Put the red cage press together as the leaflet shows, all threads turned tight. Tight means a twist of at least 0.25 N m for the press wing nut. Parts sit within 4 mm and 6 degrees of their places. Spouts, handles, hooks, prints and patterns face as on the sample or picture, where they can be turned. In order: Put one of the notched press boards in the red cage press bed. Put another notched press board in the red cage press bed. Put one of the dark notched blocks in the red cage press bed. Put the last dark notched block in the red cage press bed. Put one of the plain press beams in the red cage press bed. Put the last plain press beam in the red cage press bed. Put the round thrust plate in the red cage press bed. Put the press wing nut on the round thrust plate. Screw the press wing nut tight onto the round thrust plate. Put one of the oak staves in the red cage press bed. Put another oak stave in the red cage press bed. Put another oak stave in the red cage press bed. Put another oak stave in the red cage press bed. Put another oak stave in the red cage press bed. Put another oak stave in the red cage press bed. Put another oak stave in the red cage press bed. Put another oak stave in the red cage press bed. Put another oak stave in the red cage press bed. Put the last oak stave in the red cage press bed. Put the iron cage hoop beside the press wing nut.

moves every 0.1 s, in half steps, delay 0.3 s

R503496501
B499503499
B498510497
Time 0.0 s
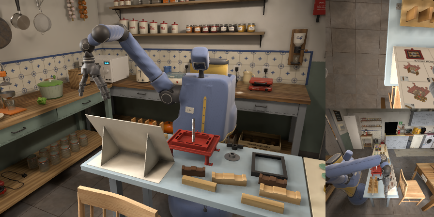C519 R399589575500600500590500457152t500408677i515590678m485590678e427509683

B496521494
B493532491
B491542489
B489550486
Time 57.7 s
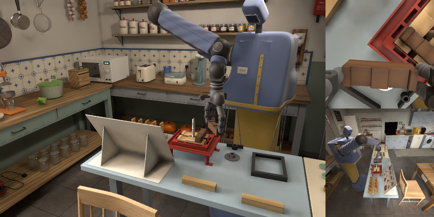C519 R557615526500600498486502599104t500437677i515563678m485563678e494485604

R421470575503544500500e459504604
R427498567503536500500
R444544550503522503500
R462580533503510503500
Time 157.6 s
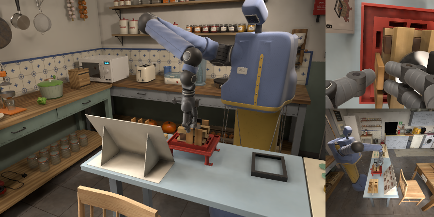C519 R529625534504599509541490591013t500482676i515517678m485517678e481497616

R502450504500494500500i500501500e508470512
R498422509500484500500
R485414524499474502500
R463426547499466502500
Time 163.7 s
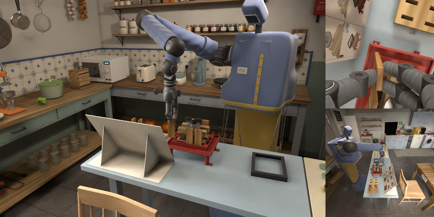C519 R509614540502600509528491596003t500486675i515512677m485512677e476492632

R519506506
R510502503500502497500
hold
hold
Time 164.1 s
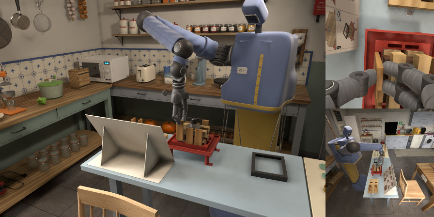C519 R518616538503600509541490591003t500486675i515512677m485512677e478494625

hold
R503506505499498502500
R505518510
R505528510
R503530503
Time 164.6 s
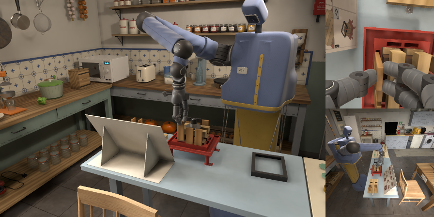C519 R518617538504599509541490590003t500486675i515512677m485512677e477494626

R503526500
R503518500
R503508503
R503502503
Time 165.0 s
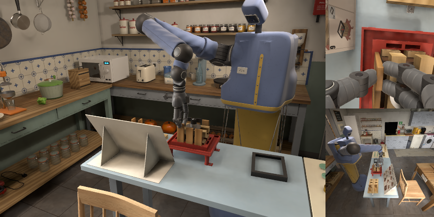C519 R518622540503600509541490591003t500486675i515512677m485512677e476498625

Re501498498
hold
hold
Rt500520490i500484493m500484493
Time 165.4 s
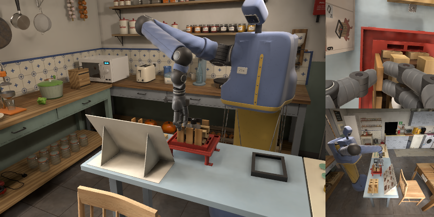C519 R518625540503600509541491591003t500486675i515512677m485512677e475499625

Rt500507497i500495498m500494498
Rt500499500i500501500m500501500
Rt500498500i500502500m500502500
R503496500t500497500i500503500m500503500
hold
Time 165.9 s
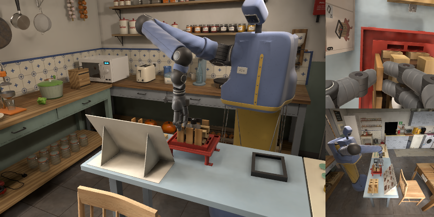C519 R518625540503600509541490591005t500485675i515513677m485512678e476499625

hold
Rt500499500i500502500m500503500
R504494501t500498500i500502500m500503500
R504482501t500498501i500502501
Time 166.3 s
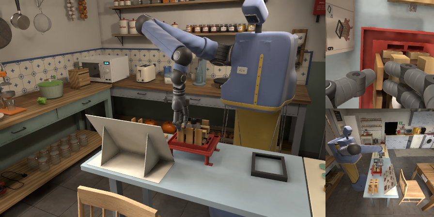C519 R518625540503600509541491591011t500482676i515516677m485515678e476498625

R500468503500498500500i500502501m500502501
R488456511500492500500
R473454522500484500500m500501500
R445472540498474499500
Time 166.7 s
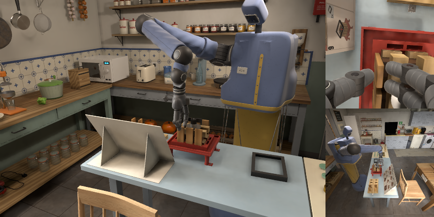C519 R518623540503600509541491591016t500480676i515518678m485518678e476498625

R421494556497464497500e475500581
R403512568497452497500e472510592
R401518571496444499500e472518592
R399524572496438499500e474522593
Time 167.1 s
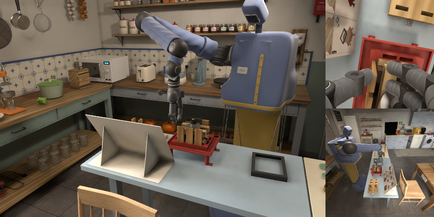C519 R510616546503600508527491596017t500479677i515519678m485519678e475494633

R398522571494434500500e478520594
R398524571494432500500e482522592
R398522571494432500500e486524588
R398524574496432502500e487528583
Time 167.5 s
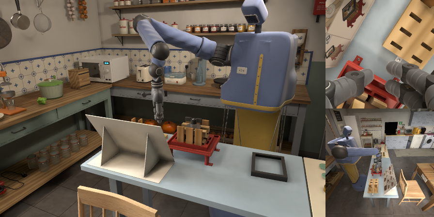C519 R488621561503600506486495599017t500480677i515519678m485519678e469497653

R399524572496434502500e487536583
R398524571496438502500e484556584
R402524569496442502500e488556573
R412526564497450503500e491550563
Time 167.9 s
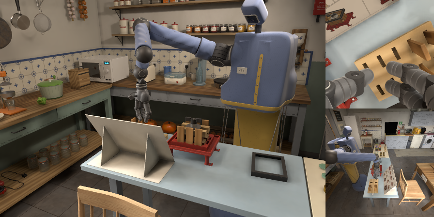C519 R466627576502600503441499580017t500480677i515519678m485519678e466501673

R426526553497460503500e491554550
R446532538500472503500e491550532
R465536526500482503500e493536515
R485530511e496518502
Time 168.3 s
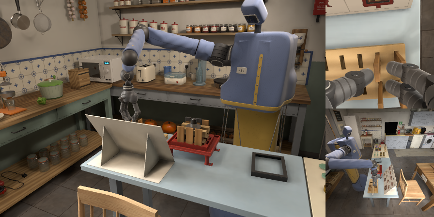C519 R446633589501600500414501552017t500480677i515519678m485519678e463511689

R497522503
R503510500
hold
hold
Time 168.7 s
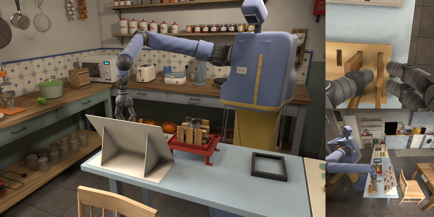C519 R439640594501600500409500542017t500480677i515519678m485519678e462519694

hold
hold
R504496498500498500500
R504494498
hold
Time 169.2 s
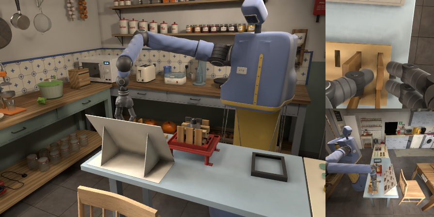C519 R439641594500600500409500542017t500480677i515519678m485519678e462519694

hold
hold
R503500503
R502500504
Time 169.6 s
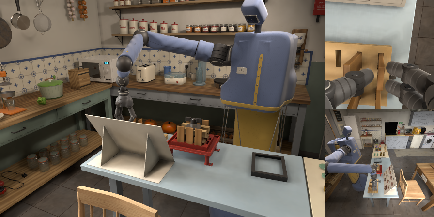C519 R439641594500600500409500541017t500480677i515519678m485519678e462519694

R502500504
hold
hold
hold
Rt500505500i500495500m500495500
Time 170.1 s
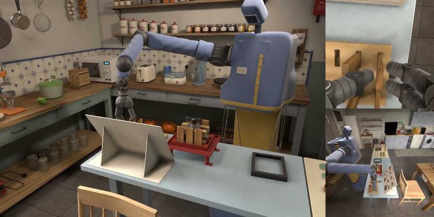C519 R439642594500600500409500541017t500480677i515519678m485519678e462519694

hold
Rt500505500i500495500m500495500
Rt500505500i500495500m500495500
Rt500501500i500498500m500495500
Rt500510496i500492497m500492497
Rt500521489i500484492m500485492
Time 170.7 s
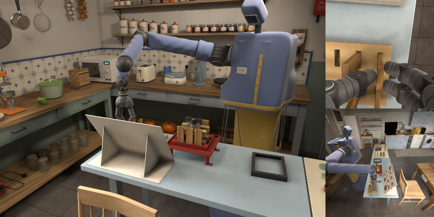C519 R439642594500600500409500541008t500484677i515515678m485515678e462519694

Rt500530483i500477488m500479489
R503488500i500478489
R504474501m500478490
R504450501i500478490
